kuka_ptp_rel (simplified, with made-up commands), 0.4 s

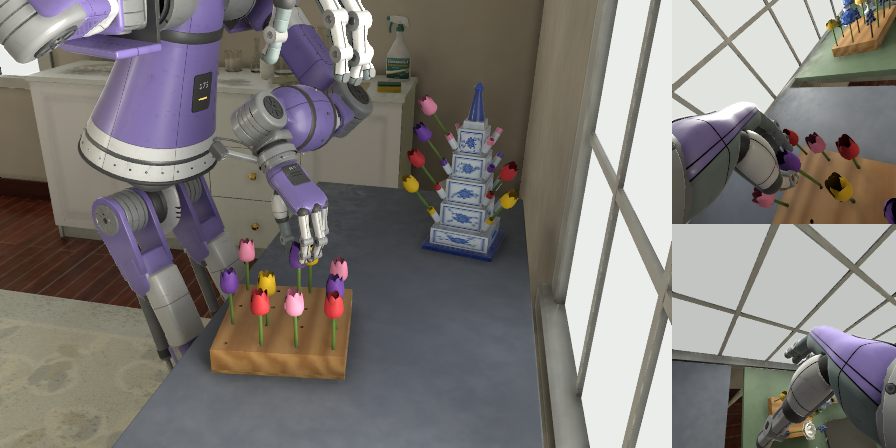R joints 105 64 -53 84 -115 92 -154, 538 -430 526, 0 0 -100, 97 -26 0, 96, tips 15 -12 123, 21 106 124, 4 106 125, -13 107 122. L joints 62 0 -85 101 7 -89 71, 364 -179 180, 6 -3 -100, -94 34 -7, 23, tips 15 -27 124, 24 -66 125, 7 -65 126, -10 -41 64. Torso joints 495. Base. Camera 836 -944 622, -43 81 -40, 88 47 1

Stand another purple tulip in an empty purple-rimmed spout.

L: PTP_REL {A1 0.54, A2 0.49, A3 0.64, A4 1.26, A5 1.09, A6 -0.91, A7 -0.96}
L: GRIP(20.4)
